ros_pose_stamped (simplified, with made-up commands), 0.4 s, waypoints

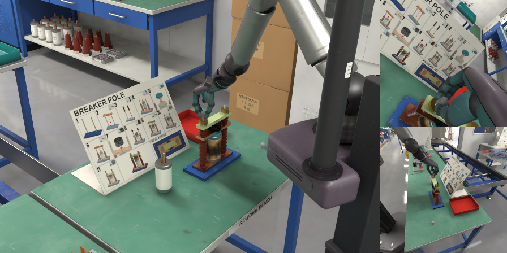R 528 159 1032, 0 0 -100, 91 42 0, 8, tips 16 35 123, 23 55 125, 5 60 125, -10 42 56, -22 42 51. Camera -733 795 1756, 80 -37 -48, -42 -91 1
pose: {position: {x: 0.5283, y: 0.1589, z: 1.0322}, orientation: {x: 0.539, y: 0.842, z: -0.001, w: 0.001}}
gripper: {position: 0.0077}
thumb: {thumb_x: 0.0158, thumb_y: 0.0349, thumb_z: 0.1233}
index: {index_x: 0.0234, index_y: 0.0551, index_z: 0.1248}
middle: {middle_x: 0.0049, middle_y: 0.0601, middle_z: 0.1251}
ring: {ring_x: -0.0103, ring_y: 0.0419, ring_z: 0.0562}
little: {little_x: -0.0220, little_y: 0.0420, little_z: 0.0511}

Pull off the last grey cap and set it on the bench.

pose: {position: {x: 0.5147, y: 0.1652, z: 1.0522}, orientation: {x: 0.539, y: 0.842, z: -0.003, w: -0.001}}
gripper: {position: 0.0000}
thumb: {thumb_x: 0.0158, thumb_y: 0.0339, thumb_z: 0.1233}
index: {index_x: 0.0234, index_y: 0.0565, index_z: 0.1250}
middle: {middle_x: 0.0056, middle_y: 0.0613, middle_z: 0.1251}
ring: {ring_x: -0.0094, ring_y: 0.0420, ring_z: 0.0561}
little: {little_x: -0.0217, little_y: 0.0421, little_z: 0.0508}
